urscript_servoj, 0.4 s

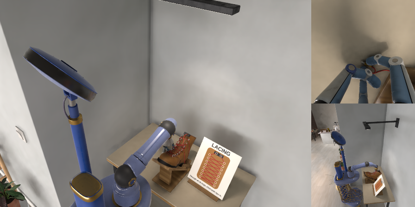R joints 6 66 32 77 140 -49 -31, 598 120 802, -1 -1 -100, -36 -93 1, 24, tips 0 27 98, 14 8 133, -14 8 133. Torso joints 579. Base. Camera -517 -618 2174, 65 50 -57, 62 -79 2
servoj([0.1126, 1.1550, 0.5606, 1.3429, 2.4364, -0.8616, -0.5490])
rq_move(212)
set_thumb([0.000, 0.027, 0.098])
set_index([0.014, 0.008, 0.133])
set_middle([-0.014, 0.008, 0.133])
set_torso([0.579])
set_base([0.000, 0.000, 0.0000])

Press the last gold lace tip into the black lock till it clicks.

servoj([0.1128, 1.1618, 0.5585, 1.3399, 2.4334, -0.8575, -0.5493])
rq_move(213)
set_thumb([0.000, 0.028, 0.098])
set_middle([-0.015, 0.008, 0.133])
set_base([0.000, 0.000, 0.0001])
